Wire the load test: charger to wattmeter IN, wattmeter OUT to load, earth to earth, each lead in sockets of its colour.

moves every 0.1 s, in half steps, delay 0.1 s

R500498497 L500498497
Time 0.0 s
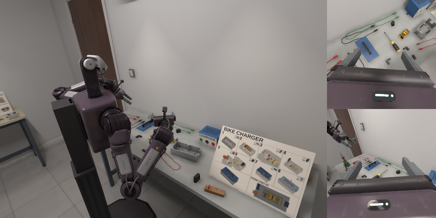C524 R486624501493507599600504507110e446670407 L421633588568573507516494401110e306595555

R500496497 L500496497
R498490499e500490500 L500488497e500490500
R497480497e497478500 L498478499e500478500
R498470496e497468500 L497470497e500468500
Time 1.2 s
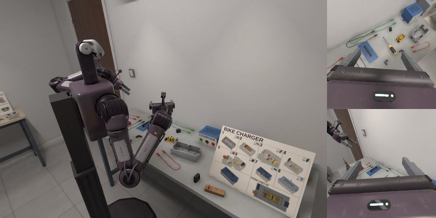C524 R486603501493507599600504507110e448652407 L421612588568573507516494401110e306577556

R500460497e497460500 L500460497e500460500
R500458497e500460500 L500458497e500460500
R500460497e498460499 L500458497e500460500
R497460497e498460499 L498458496e500458500
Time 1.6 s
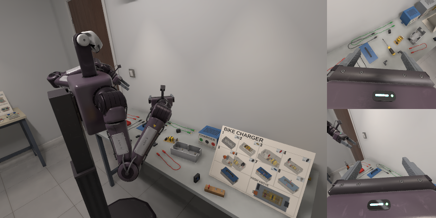C524 R486594501493507599600504507110e448643407 L421603588568573507516494401110e306568556

R497458497e500460500 L498458496e500460500
R500458497e502460501 L498458499e502460501
R500458497e500460500 L498458499e502460501
R500460497e497460500 L500460497e500460500
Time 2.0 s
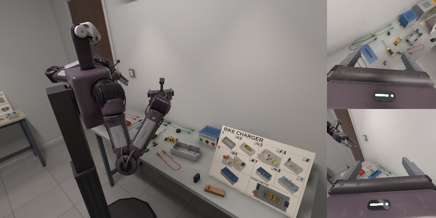C524 R486584501493507599600504507110e448634407 L421594588568573507516494401110e306559556

R498460496e497460500 L500458497e500458500
R498460496e500460500 L498458496e500458500
R500460497e500460500 L498460496e500460500
R500458497e500460500 L500458497e502460501
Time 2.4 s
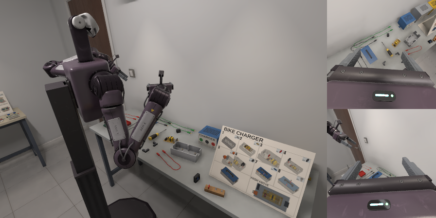C524 R486576501493507599600504507110e448625407 L421585588568573507516494401110e306550556

R498460499e497460500 L500460497e502460501
R497468497e490460499 L498468499e498458499
R498480496e489470501 L498478499e500468497
R498488496e496486502 L498488496e500486500
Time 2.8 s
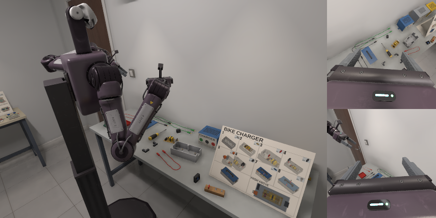C524 R486568501493507599600504507110e447615407 L421577589568573507516494402110e306541555

Re503498500
R500498497
hold
hold
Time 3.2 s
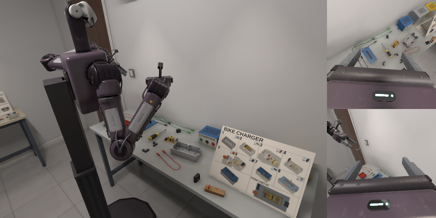C524 R486567501493507599600504507110e446614406 L421576588568573507516494401110e306539555

hold
B501497501
B503489505
B506478510
B510467514
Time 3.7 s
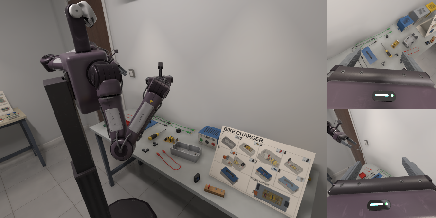C524 R487567501492508599600504507110e448614405 L421577588568573507517494402110e307539554

B513458518
B515450521
B517445524
B518442525
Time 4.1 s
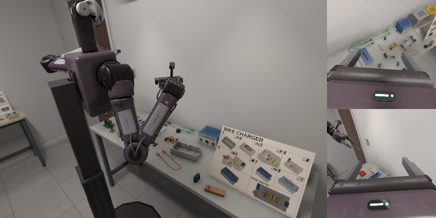C524 R500567493487507599599504513110e466614397 L430576577567573511522494403110e317539538

L496500502 B518442525
R496498502 B517443525
B516446524
B515451522
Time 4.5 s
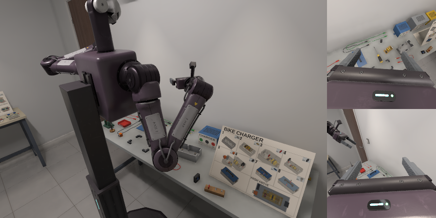C524 R520567485479507598598504521110e493614386 L443576563566573516530494405110e333539514

B513457519
B510466515
B507476510
B504486506
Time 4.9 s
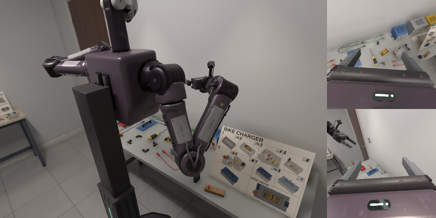C524 R535567479473507596596505526110e513614379 L454576552565573520535494407110e346539497

hold
hold
hold
hold
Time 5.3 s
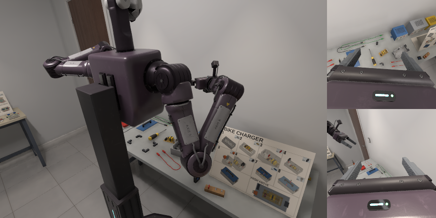C524 R537567479472507596596504527110e517614378 L455576551565573521536494407110e348539494

hold
hold
hold
hold
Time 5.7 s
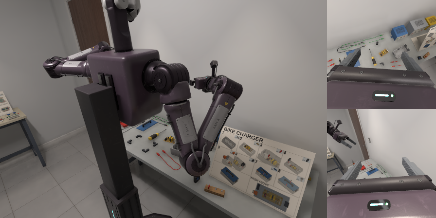C524 R537567479472507596596504527110e517614378 L455576551565573521536494407110e348539495

hold
L516512487486492498460
L542526476469484497460
L566538467454476498460
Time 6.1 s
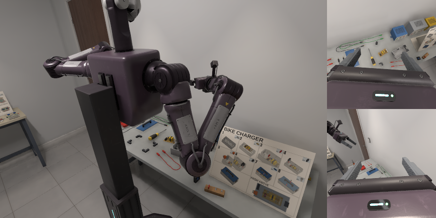C524 R536567479472507596596504527110e517614378 L456577550565574519539490408110e349539497

L579546460444470497500
L585552454440468499460
L584552451439466503460
L580550450439466506463
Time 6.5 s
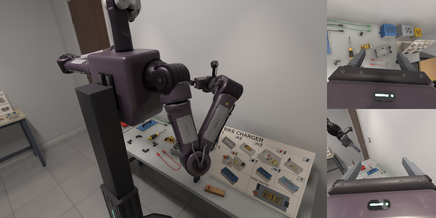C524 R537567479472507596596504527110e517614378 L473588542564577501556455430077e357539518

L581548449441468507500
L583548447441468510500
L583548447443468511500
L580548447446468514500e589534559
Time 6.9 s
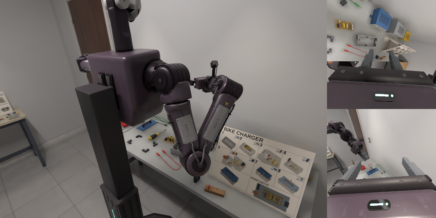C524 R536567479472507596596504527110e517614378 L491600531561577481572436473040e375544538

L581546446446468517500e590536549
L581546446446470520500e597540541
L578546446446472520500e591546529
L578546446446472522500e592550519
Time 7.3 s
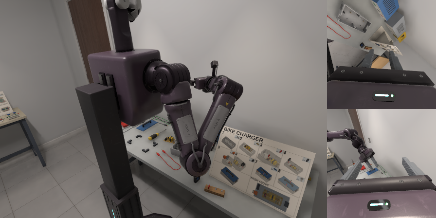C524 R537567479472507596596504527110e517614378 L510611520557573462582445517040e395553549

L580546447447472525500e594552510
L581546449448474527500e597552501
L581544449448476529500
L580546450447476531500
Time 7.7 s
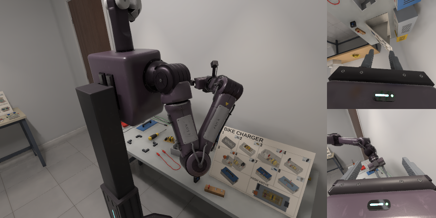C524 R537567479472507596596504527110e517614378 L528622508553564445582476552040e417564551

L579546452447476534500
L579544452449478535500
L579544452452480535500
L571544448461486530500
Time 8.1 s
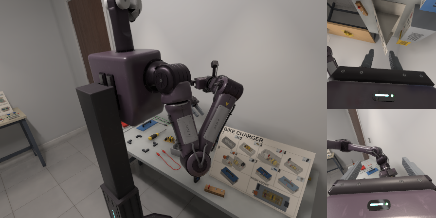C524 R537567479472507596596504527110e517614378 L546632497549552430572522566040e439576545

L561540444473490522500
L542532452485494511500
L523522464
L507508482500498500500
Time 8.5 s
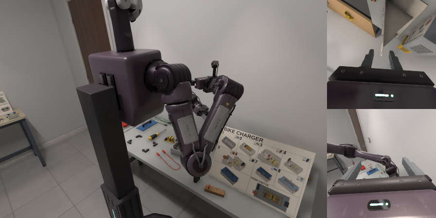C524 R537567479472507596596504527110e517614378 L560641485546544423561549563040e456583533

L498500496
hold
hold
hold
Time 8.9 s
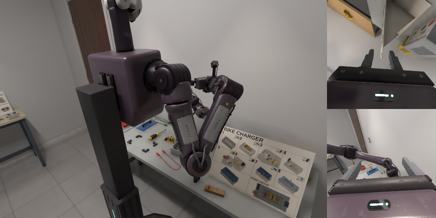C524 R537567479472507596596504527110e516614378 L562643483546544423560549563040e458584531

hold
hold
L494496500
hold
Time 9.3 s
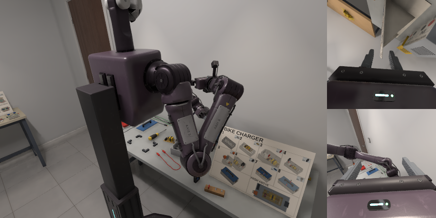C524 R537567479472507596596504527110e517614378 L562643483546544423560549564040e458584531

L496498499
hold
hold
L506506487
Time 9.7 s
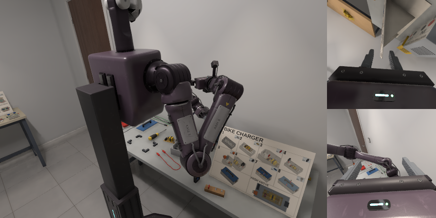C524 R537567479472507596596504527110e517614378 L562643483546544423560549564040e458584532

L516514472500500500482
L523518461
L525520456
L524520457
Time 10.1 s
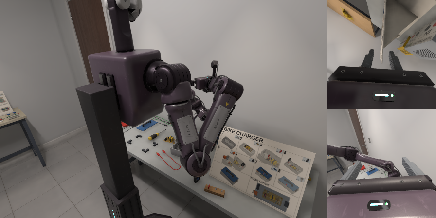C524 R537567479472507596596504527110e517614378 L566646477546544423560549563040e462585527

L520520462
L516516469
L511512475
L503506487
